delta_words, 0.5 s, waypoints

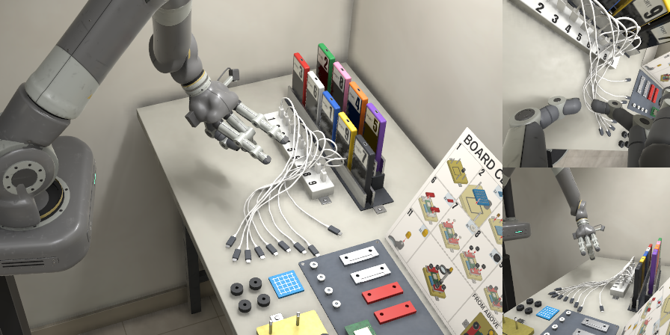R -14 1145 1333, 51 85 -13, 60 -46 -66, 15, tips 0 -20 158, 30 125 156, 0 18 160, -30 125 157. Base. Camera 1251, 0 67 74, 100 -1 0

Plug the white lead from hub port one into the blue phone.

R left 13 down 53 near 178 tipnear 7 ccw 15 tipleft 31 close 1t500500500i500500500m500501500r500500500 B500500500
